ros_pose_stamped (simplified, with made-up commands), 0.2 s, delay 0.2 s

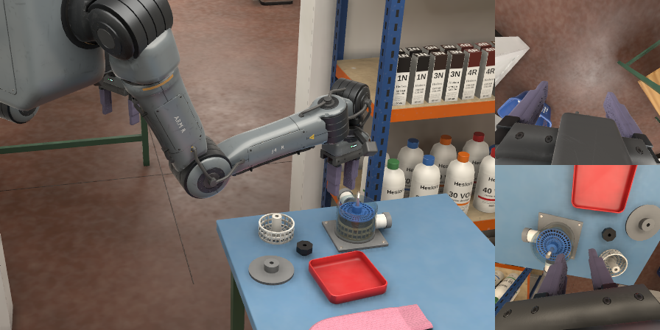R 504 -386 151, -1 0 -100, -96 27 1, 37. L 515 312 110, 0 0 -100, 0 -100 0, 94. Base. Camera -739 -1063 975, 70 52 -49, 61 -79 2
right_pose: {position: {x: 0.5044, y: -0.3858, z: 0.1512}, orientation: {x: 0.604, y: -0.797, z: -0.001, w: 0.003}}
right_gripper: {position: 0.0367}
left_pose: {position: {x: 0.5150, y: 0.3116, z: 0.1097}, orientation: {x: -1.000, y: 0.000, z: -0.001, w: 0.000}}
left_gripper: {position: 0.0940}
base: {forward: 0.0000, left: 0.0000, turn_left: 0.000}

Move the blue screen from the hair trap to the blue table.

right_pose: {position: {x: 0.5563, y: -0.4023, z: 0.1093}, orientation: {x: 0.604, y: -0.797, z: 0.002, w: 0.000}}
left_pose: {position: {x: 0.5151, y: 0.3115, z: 0.1098}, orientation: {x: -1.000, y: 0.000, z: 0.000, w: 0.000}}
base: {forward: -0.0001, left: 0.0000, turn_left: 0.000}
